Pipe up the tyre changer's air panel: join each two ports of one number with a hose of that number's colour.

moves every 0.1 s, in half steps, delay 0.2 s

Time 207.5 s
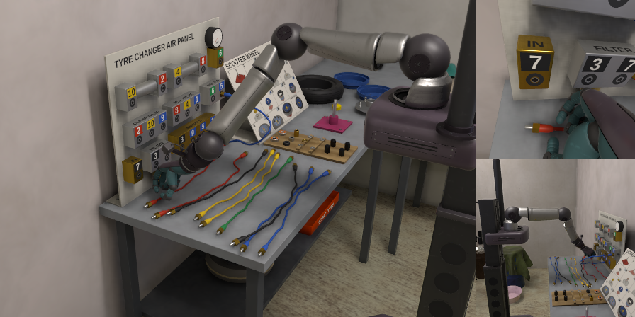C527 R443703583463590476446500584011t517528606i517565608m507543574r490540566l479539559e534596604

R497522502503518494500
R500524500502514496500
R509516492
R520506486
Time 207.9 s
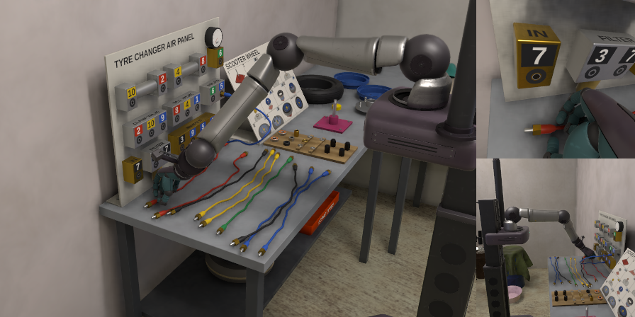C527 R441707583465592485461500592011t517528606i517565608m507543574r490540566l479539559e531602598

R516490488499498503500
R510482494499496505500
R503478501494492510500
R503482501493490516500
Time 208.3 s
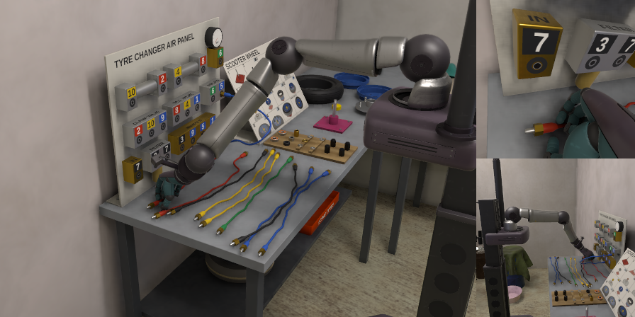C527 R443709582465593487464500593011t517528606i517565608m507543574r490540566l479539559e530603596

R502486499492486518500
R502490496492486518500
R503494498493488516500
R505496497494492513500
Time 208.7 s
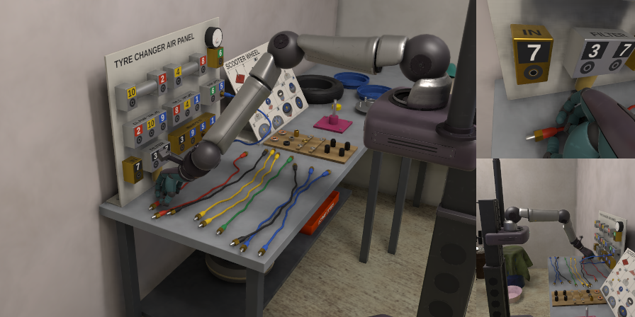C527 R443706581458589481459500591011t517528606i517565608m507543574r490540566l479539559e532600600

hold
R503498498498498504500
hold
R501498502
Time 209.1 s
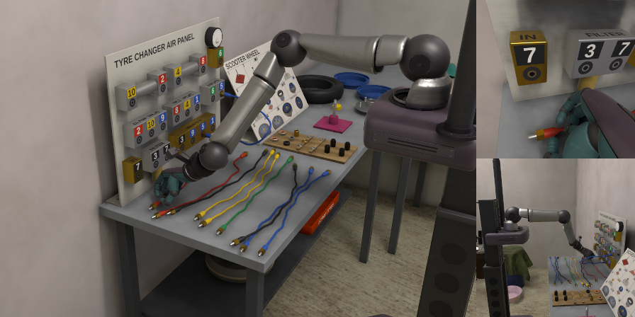C527 R443705581453585476454499589011t517528606i517565608m507543574r490540566l479539559e534600604

hold
R501496502500498500500
R501498502500494500500
R500500500501490497500
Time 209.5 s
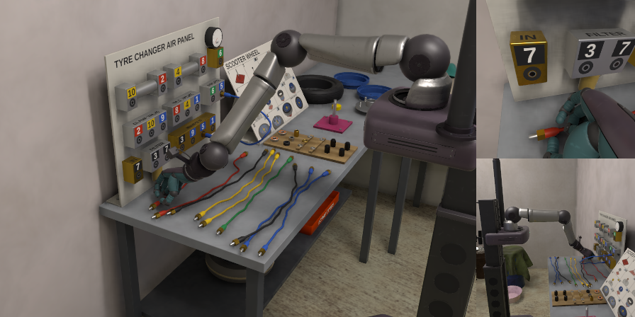C527 R443705581453585475453500588011t517528606i517565608m507543574r490540566l479539559e534601604

R498504501502484496500
R496508498503480494500
R495510499505478493500
R494512497503478494500
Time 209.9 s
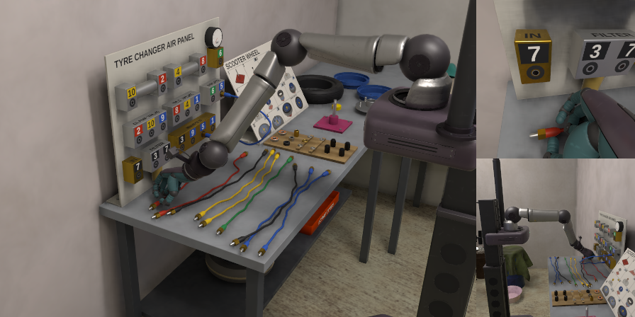C527 R442706580456586473447500585011t517528606i517565608m507543574r490540566l479539559e534600605

R492514498504482495500
R493516495502488496500
R495510496
R499504498500496500500
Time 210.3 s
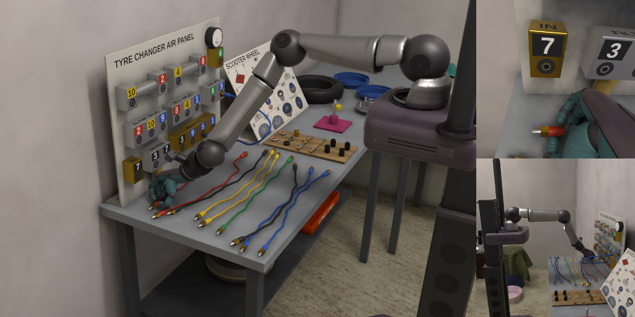C527 R441709580463588470437500578011t517528606i517565608m507543574r490540566l479539559e533600604

hold
hold
Rr500501501
hold
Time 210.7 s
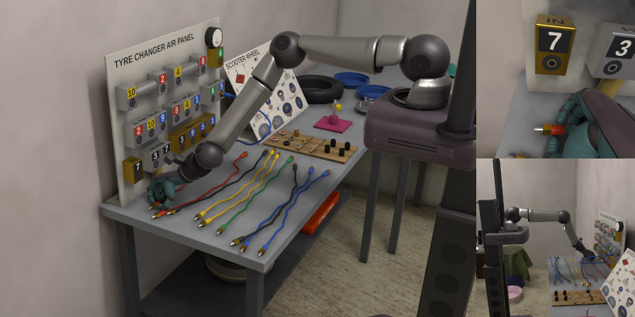C527 R440710579464588469435500576011t517528606i517565608m507543574r490540566l479539559e533601602

Rt500502500i500498500
Rt500505500i500495500
R503500501
R503502501i501495500
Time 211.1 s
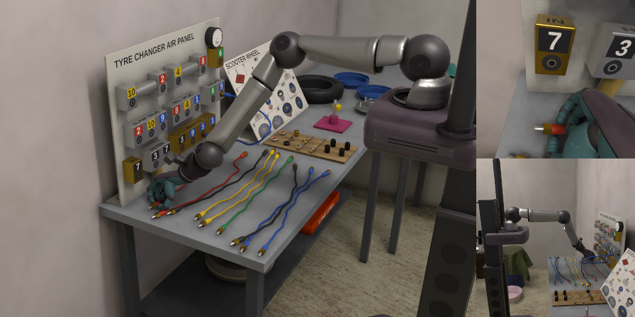C527 R440710579464588469435500576010t517529606i518564608m507543574r490541566l479539559e533601602

Rt500499500i500499500
R502500499t501504497i501493497m500500498r500500498l500501499
Rt501511494i502488493m500500497r500500497l501500497
Rt502515492i503485491m500500497r500500497l501501497
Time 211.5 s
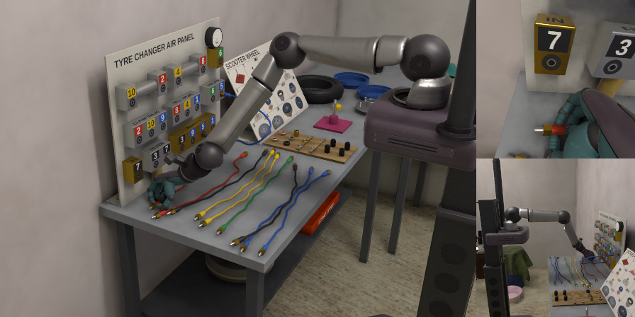C527 R440710579464588470436500576005t517532606i518561608m507543574r490541566l479539559e533601602

Rt502514493i503487493m500500497r500500497
Rt502514493m500500497r500500497l501501498
Rm500500497r500500497l500500498
Rt502514493i503487494m500500497r500500497l500500498
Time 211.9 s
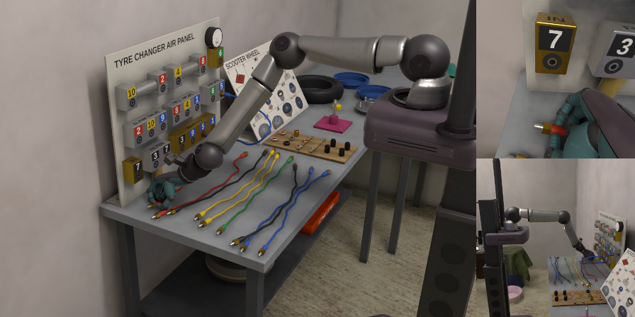C527 R440710579464588469435500576001t518534605i519557606m507543570r490540562l479540556e533601602

Rm500500497r500500497l500500498
hold
Rt501515491i503486492m500500497r500501498l500501498
hold
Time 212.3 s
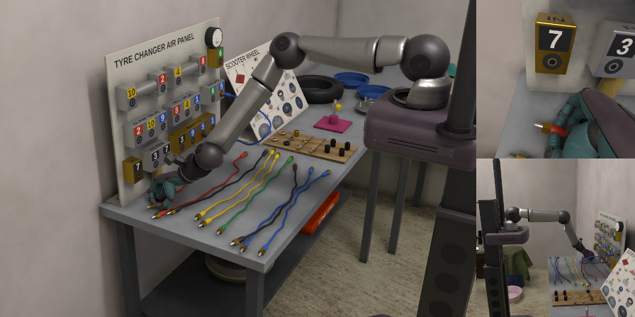C527 R440710579464588469435500576001t518535606i518557607m507543566r490540559l479540553e533601602

R498492492502498499500
R491482480502494499500m500501499r499501499l500501499
R481476463504486495500
R473478449507478492500e476480451
R467486438512470489500m500501499r500501499e471486434
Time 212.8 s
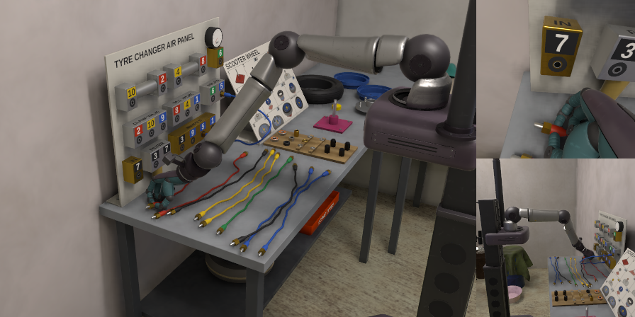C527 R440710578465588469435500576001t518535606i519557607m507544564r490541557l478541552e532601601

R464492433515464487500
R465500435520466486500
R466506437525468483500
R471516443528476481500
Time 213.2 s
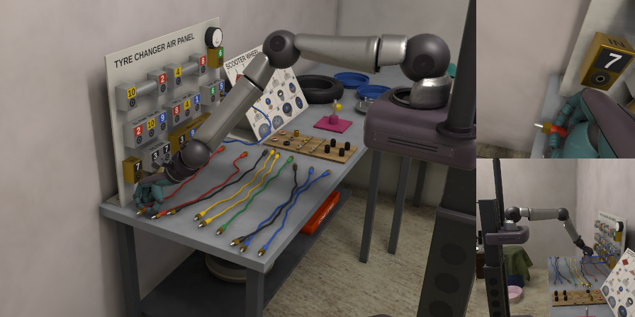C527 R435707568475592470423500564001t518535606i519557607m507545563r490542556l478542551e528598591

R476524451530482480500
R486526464529490483500
R493524476524494486500
R499516487517498490500
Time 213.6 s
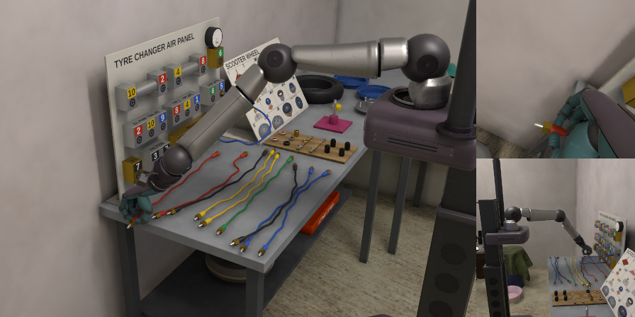C527 R428711558491598484414500551001t518535606i519557607m507545563r490543556l478542551e524602577

hold
hold
hold
Rt501513493i502487493
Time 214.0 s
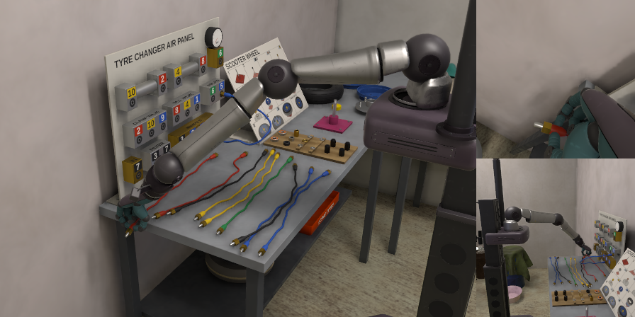C527 R428714556497600494413500549001t518535606i519557607m507545563r490543556l478542551e524610569

Rt500506497i501494497
Rt500499500i499500500
Rt500498500i496503500
Rt500496500i498504500
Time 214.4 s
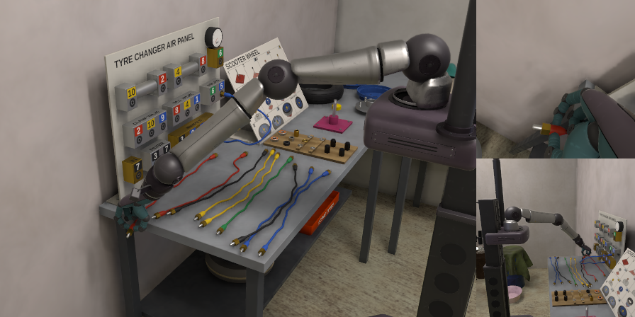C527 R428714556497600494413500549002t518534607i521557607m507545563r490543556l478542551e524610569

Rt500494501i499507500m500499504r500498502l500499501
Rt500494501i499506500m500498507r500498506l501498505
Rt500498499m500498508r500500505l500499504
Ri500501500m500500506r500500503l500499503
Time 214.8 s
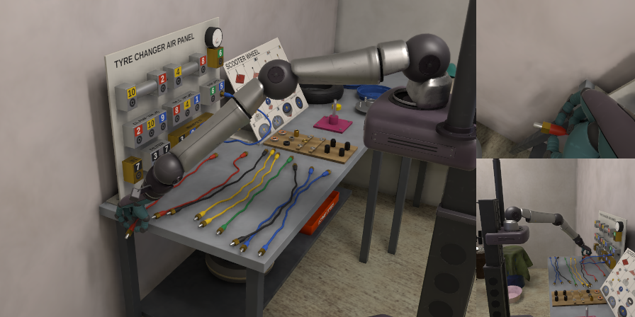C527 R428714556497600494413500549010t518529607i518563607m507544565r490541557l478541552e524610569

Rm500501505r500500502l500500502
Rt500501500r500500502
Rr500500502l501500502
Rr500500502
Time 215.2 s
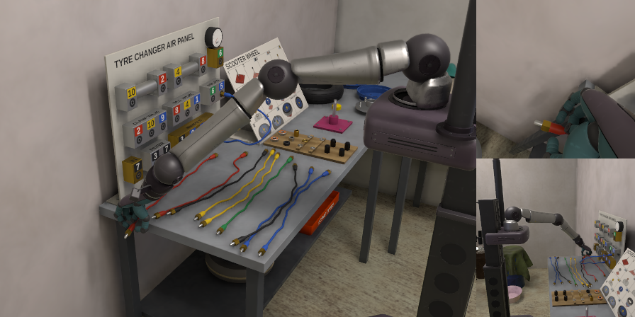C527 R428714556497600494413500549012t518528606i518566608m507544573r490541562l478540556e524610569

R504486500498498501500r500500502l500500502
R505470501497498502500r500500502
R512442505493500504500
R524418509488504507500r500499501
R550408522481512511500l501499501
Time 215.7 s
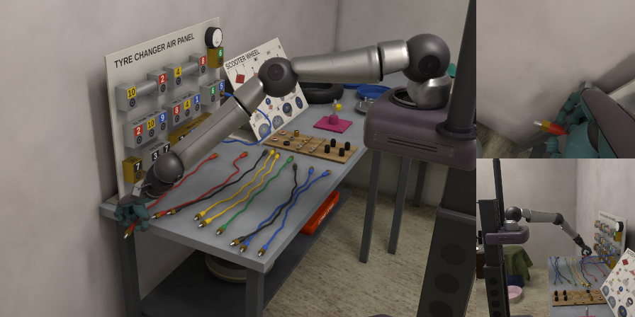C527 R428712556497600493413500549012t518528606i518566608m507544574r490541565l478540559e524608570

R578414538474518515500
R597434560469524518500
R604454576467526519500e545414610
R593488573467528519500e550476630
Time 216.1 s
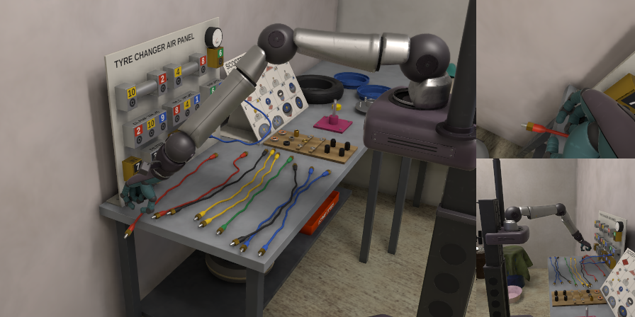C527 R434698558489598484415500553011t518528606i518566608m507544574r490540566l479539560e525587579

R573518555471528521500e546536628
R542544524479524519500e528568583
R512554500487520514500e506578534
R497544490495512507500e497560506
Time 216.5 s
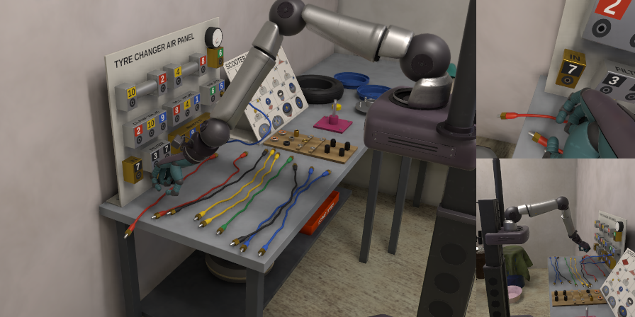C527 R449694570474592469425501566011t518528606i518566608m507544574r490540566l479539560e532579599

Re496534498
hold
hold
hold
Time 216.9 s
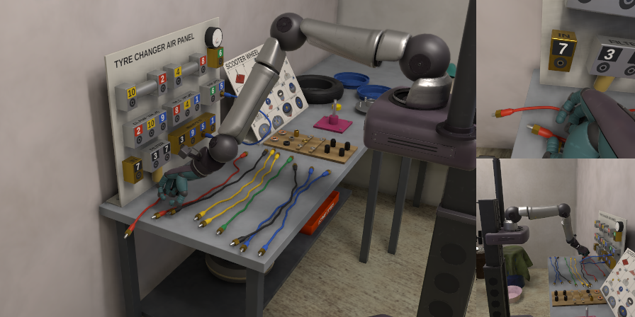C527 R450702569466588467431501573011t518528606i518566608m507544574r490540566l479539560e533589603

R495508496
R489520493499500503500
R484532488
R482538489
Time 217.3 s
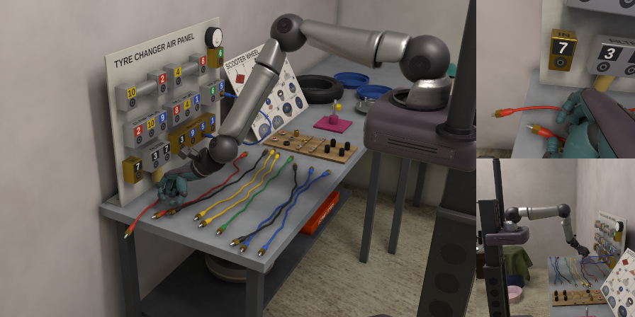C527 R450702569466588467431500573011t518528606i518566608m507544574r490540566l479539560e533590603

R484534488
R488528491
R493514495
hold
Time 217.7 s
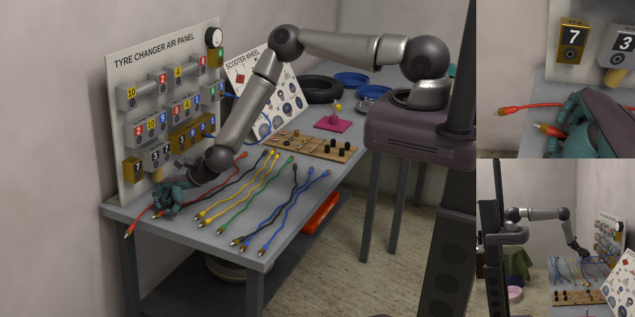C527 R447708567465588467431500573011t518528606i518566608m507544574r490540566l479539560e531597600

hold
hold
R503500501t500505500i501495500
R503502501
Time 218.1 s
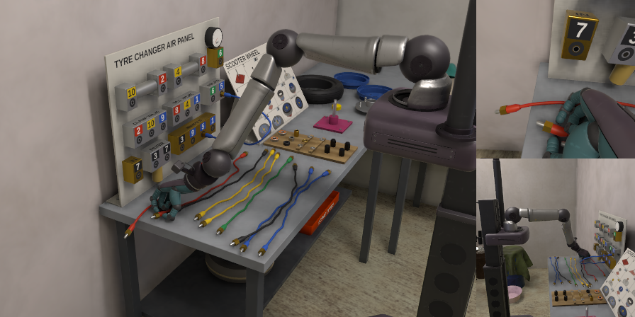C527 R445710567465588467431500573011t518528606i518566608m507544574r490540566l479539560e531599598

Ri500495500
Ri500495500
Ri500495500
Rt500499500i500499500
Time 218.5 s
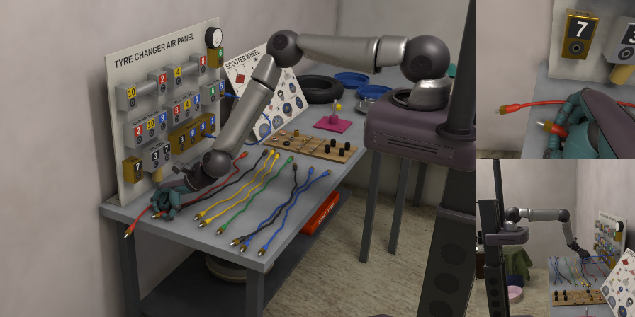C527 R445711567465588467431500573004t518533606i518561608m507544574r490540566l479539560e531599598

Rt500504497i501494497m500500499r500500499l500500499
Rt501511495i502489494m500500497r500500497l500500497
Rt501515492i503485491l501500497
R502496499t501511495i502489495m500500497r500500497
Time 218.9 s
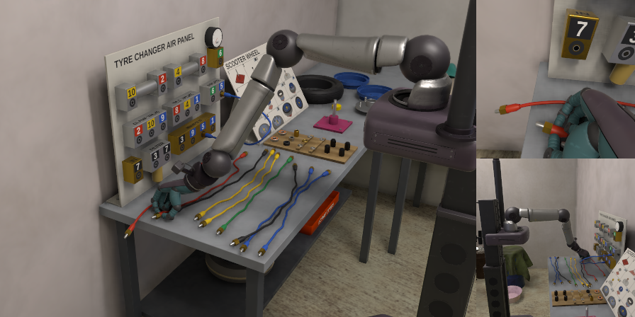C527 R445711567465588467431500573003t518533606i518558607m507544573r490540565l479539559e531599598

R498488489502498499500t500507497i501494497m500500497r500500497l501501497
R494480478503492498500m500500497
R489476465507482496500m500500497r500500497l500500498
R489480458511474491500i501493497m500500497r500500497l500500498
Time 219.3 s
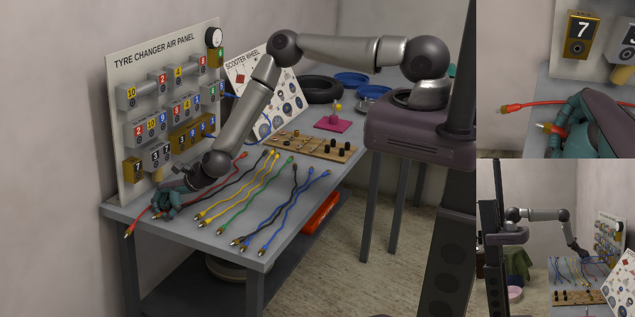C527 R445710566466588467431500572002t517534606i518557608m507544569r490540561l479539555e530599598

R491488452514468488500
R491494452517466486500m500500497r500501498l500501498
R493504451522466485500
R494510453528470484500
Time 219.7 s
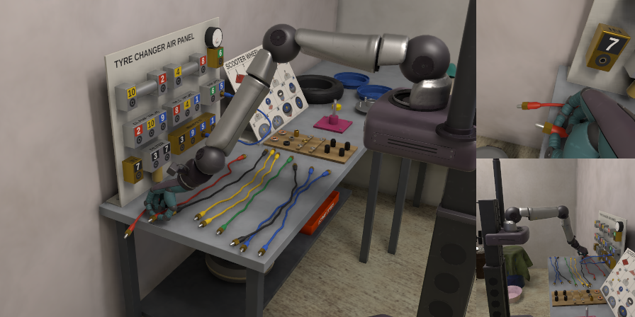C527 R443708559474591468422499563002t517534606i518557608m507544566r490540559l479540553e528594591

R495518455531478482500m500501498r499501499l500501499
R495522459532486484500t501507497i502492496
R495522468529492486500t501509496i502490495r500501499l500501499
R501520478524496489500t501508496i502491495r500501499
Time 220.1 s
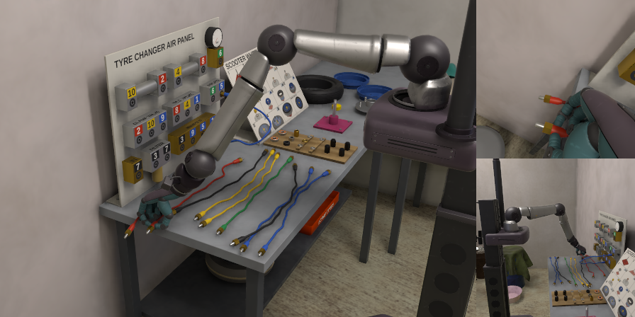C527 R442710551490598481412500547002t517534606i518557608m507545563r490541557l478541552e524591575

R503512489514498492500t501507497i501493496
R504504495507500496500r500501499
Rr500501499
hold
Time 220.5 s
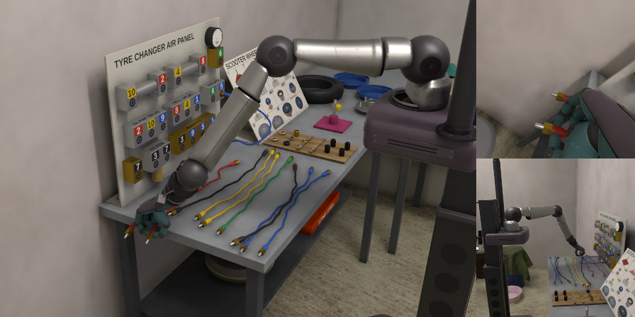C527 R442714548496600493410500544002t517534606i519557608m507545563r490542556l478542551e523594564

R503498501
Rt501505498i501494497
Rt500502499i500498499
Rt500499500i500501500
Rt500497500i500503500
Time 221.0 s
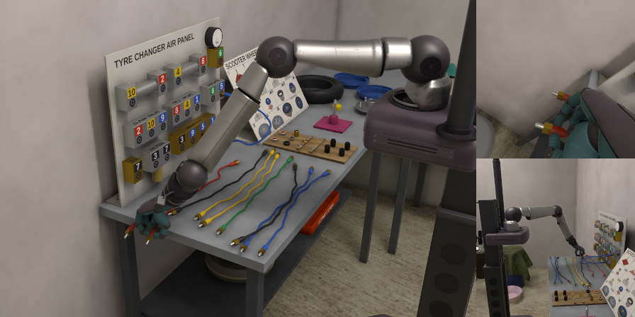C527 R442714547497600494410500544002t517534606i519557608m507545563r490543556l478542551e523595564

Rt500495500i500504499
Rt500492501i499508499m500499505r500499504l500499504
Rt500497500i499506500m500499506l500499503
Ri499503500m499500506r500498507l501498506
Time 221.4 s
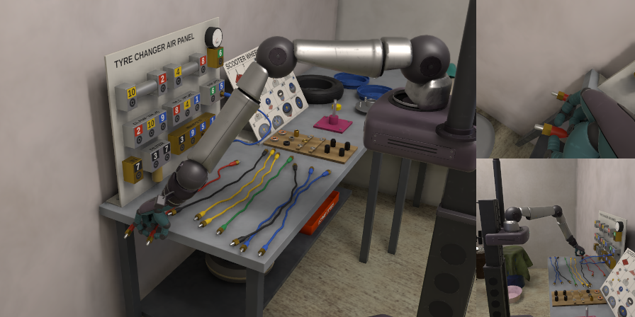C527 R442714547497600494410500544007t517531606i519560608m507545563r490543556l478542551e523595564

Rm499500506r500500504l500499503
Rm500500505r500500504l500500503
Rm500499504r500500502l500500502
Rm500500502r500500502
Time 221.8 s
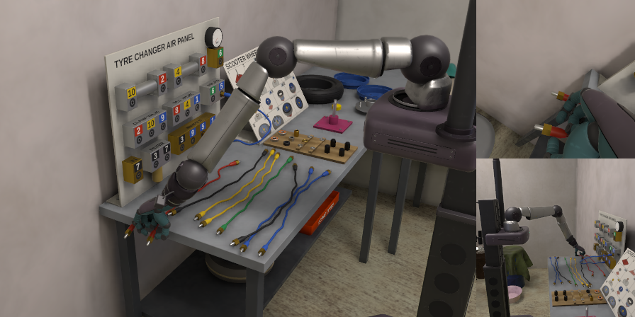C527 R442714547497600494410500544012t517528606i517566608m506544571r490541563l478540557e523595564

R503496501r500500502
R503486501499500503500m500500501l501500501
R505470501496502505500r500499501
R509444504493506508500
R517424506490510510500
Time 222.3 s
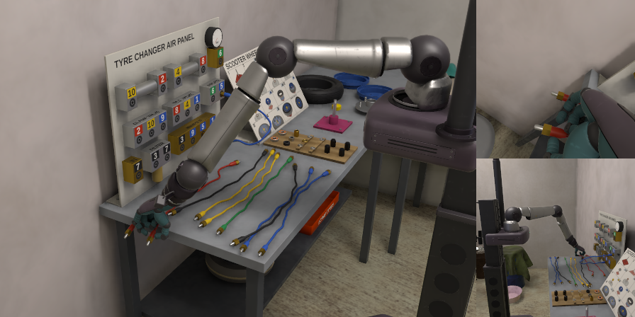C527 R442713547496600494410500544012t517528606i517566608m506544574r490541565l478539558e523594564

R536414518484516509500
R557414534478520506500
R568426558472520507500e529410590
R572442576471520510500e536434618
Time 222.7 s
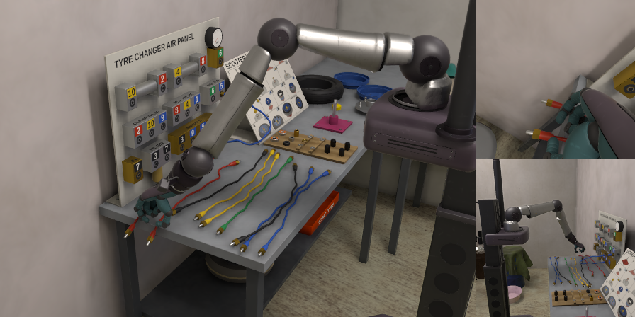C527 R444702548491599488413497549012t517528606i517566608m506543574r490540566l479539559e524582566

R567468593472522516500e541472643
R560492599477524520500e544510648
R545520594481524523500
R532542579484522521500
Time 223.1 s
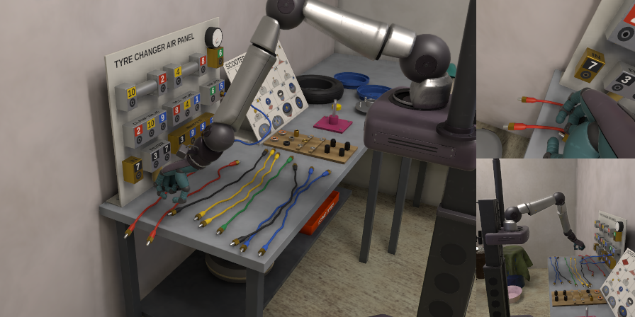C527 R455692560482595475420501560012t517528606i517566608m506543574r490540566l479539559e530569584

R515556549487520514500
R503554521491518508500
R498536504495512503500
R498518501
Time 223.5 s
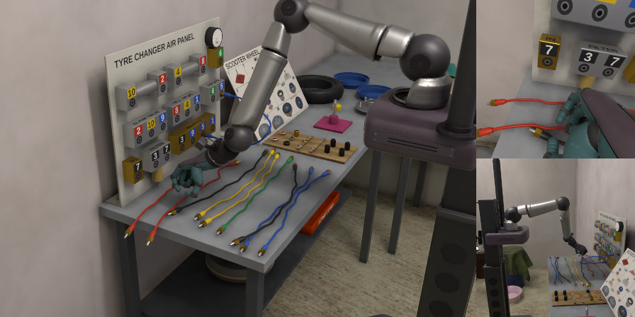C527 R461697574468589469429499570012t517528606i517566608m506543574r490540566l479539559e535579604

R500504500
hold
hold
R497512495500496500500
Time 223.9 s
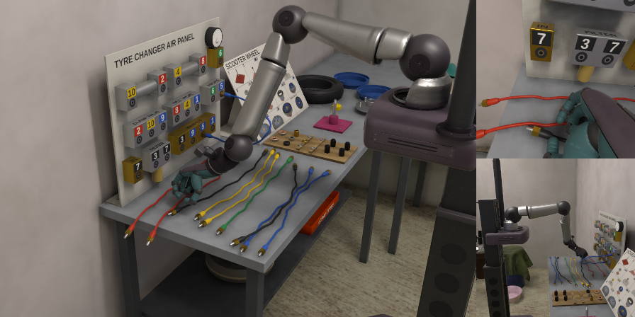C527 R460702574465588468433500574012t517528606i517566608m506543574r490540566l479539559e535585605

R490524487498492501500
R485534481498492501500
R485530481498494501500
R491520484
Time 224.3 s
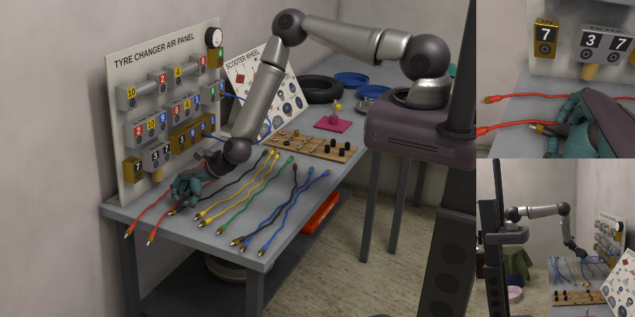C527 R459705573466588467431500572012t517528606i517566608m506543574r490540566l479539559e534587604

R499510491
R502506496
R504508500
hold
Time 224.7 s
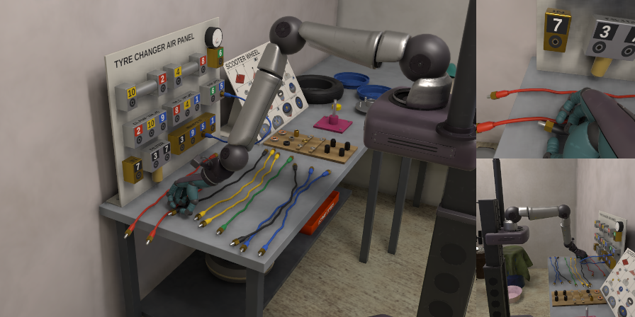C527 R457709570466588466429500571012t517528606i517566608m506543574r490540566l479539559e533591602

hold
hold
hold
R503502501t500505500i500495500
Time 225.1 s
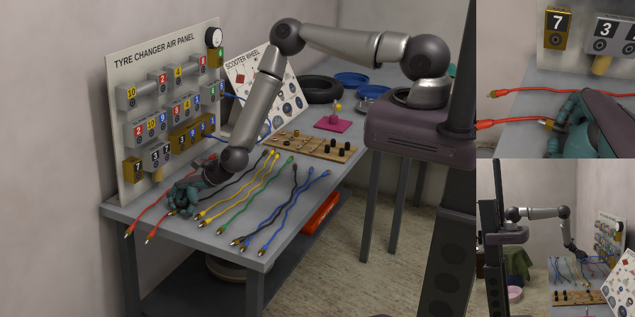C527 R457709570466588466429500571012t517528606i518566607m506543574r490540566l479539559e533592602

hold
hold
R503502498i500496501
Rt500501500i500496501
Rt500502500i500496501
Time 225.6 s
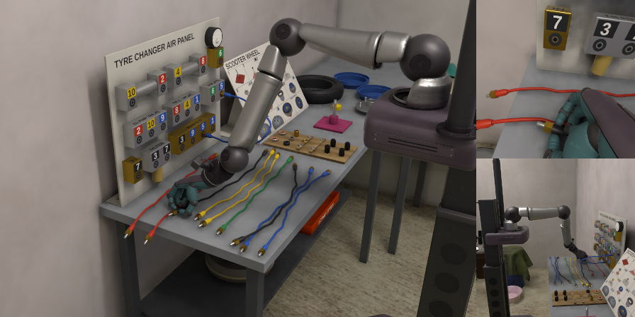C527 R457709570466588466429500571006t517532606i518562607m506543574r490540566l479539559e533592602

Rt500503500i500495500
Rt500503500i500499500
Rt501503498i501496498m500500499
Rt501504497i501494497m500500497r500500498l500500499
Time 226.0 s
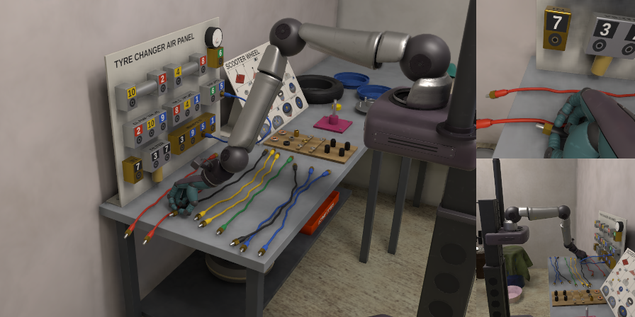C527 R457709570466588466429500571002t517534607i518559608m506543574r490540566l479539559e533592602

Rt501504497r500500497l500500498
Rt500505497m500500497
Rt500506497i501493497m500500497r500500497l500500498
Rt500507497m500500497l500500498
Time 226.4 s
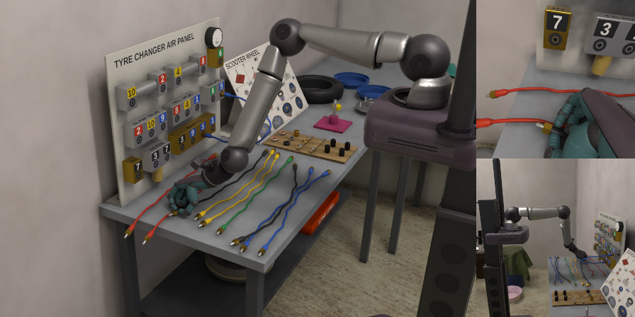C527 R457710570466588466429500571002t518534606i518558607m506543572r490540564l479540558e533592602

Rt500508496i501492496r500501498
Ri502491496m500500498r500501498l500501498
Rt501509496
hold
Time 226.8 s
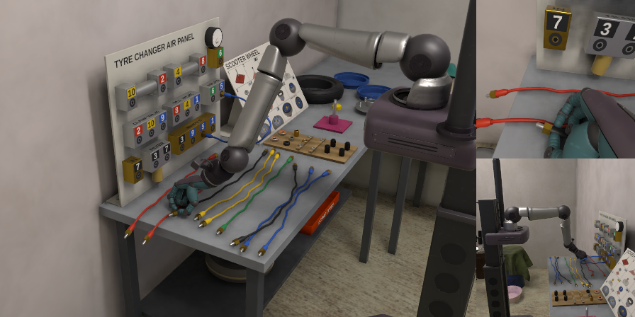C527 R457710570466588466429500571002t518534606i518558607m506543568r490540561l479540556e532592602

Rt501511495i502490495m500501499r499501498l500500499
R505496497
R509480495502504499500t501512494i501488494m500501498l500500499
R519458489504510500500
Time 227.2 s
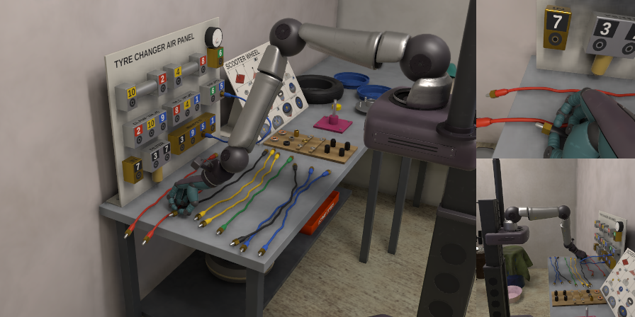C527 R457710570466588466429500571002t518534606i520558607m506544567r490541560l478541554e533592602

R538436478505518497500t501514492i501487492r500501499l501501499e497438483
R560428463504526495500
R579428449503530494500t501515491i503486491m500500499r500501499l500501499
R590434441503534494500
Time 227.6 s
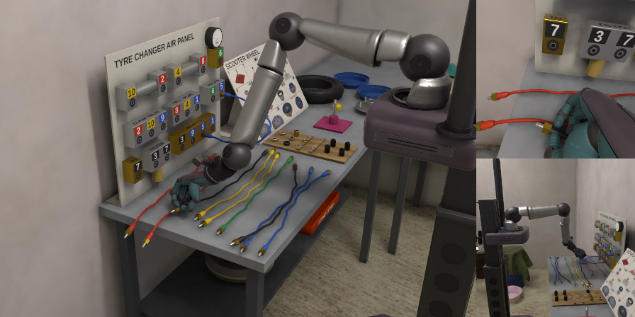C527 R460704568465589469433499574002t518534607i518558608m506545565r490542558l478541553e532587601

R599438436502534492500t501516491i503485491m500500498r500500499l500500499
R600442433501534490500
R599440431501536490500e492464454
R589432430502538492500e492468449
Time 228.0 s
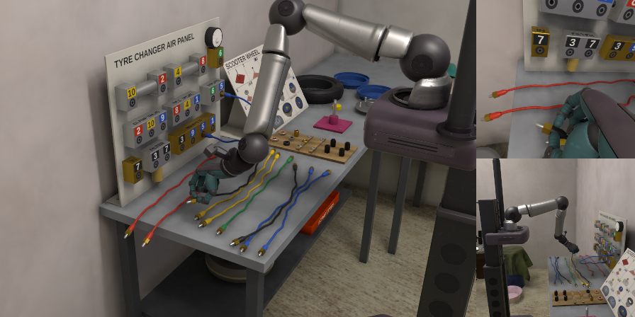C527 R474693559463590478448500586002t518535607i519558608m506545564r490543557l478542552e531576594

R575420429505540493500e493466444
R550406432507542496500t502515491i502484489r500501499l500500499e495462440
R518394439509542499500
R482392457506542499500
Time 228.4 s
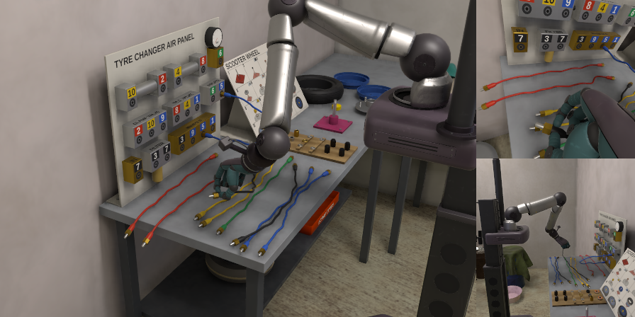C527 R489681548463592487469501595001t517535607i519558609m506545563r490543557l478542552e530569586

R449404483496540498500
R425426514487540498500
R410460545481540499500
R407490567483540503500
